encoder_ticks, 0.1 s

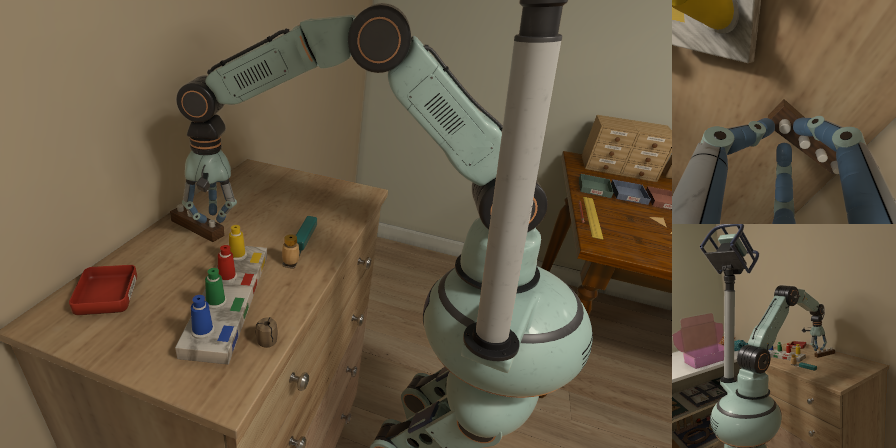R joints -26 34 78 -3 61 15, 518 250 58, 0 1 -100, 98 20 1, 24, tips 0 -20 147, 18 10 146, -17 10 147. Torso joints 287. Base. Camera -140 821 563, 44 -73 -52, -84 -55 6
1758,2436,2938,2013,2739,2223,24,0,-20,147,18,10,146,-17,10,147,287,0,0,2048

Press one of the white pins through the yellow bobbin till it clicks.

1759,2446,2945,2012,2723,2223,14,0,-13,144,10,6,142,-9,5,143,287,0,0,2048
